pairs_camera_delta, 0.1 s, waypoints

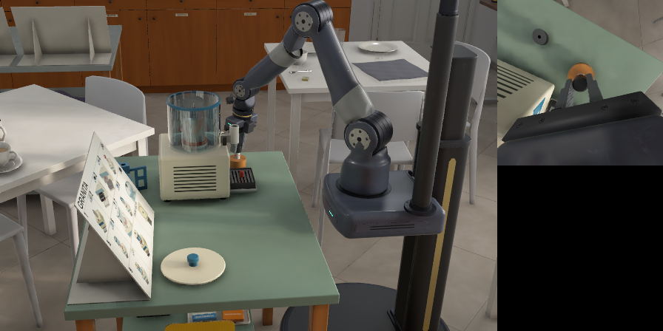R -39 -61 2201, -14 84 52, 66 -32 69, 26. Base. Camera 951, 1 -90 -43

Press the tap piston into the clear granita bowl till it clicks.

position x=+1 y=-50 z=-35 rotation rx=+0.0 ry=+0.0 rz=+0.1 grip=-26 | base forward=+0 left=+0 turn_left=+0.0
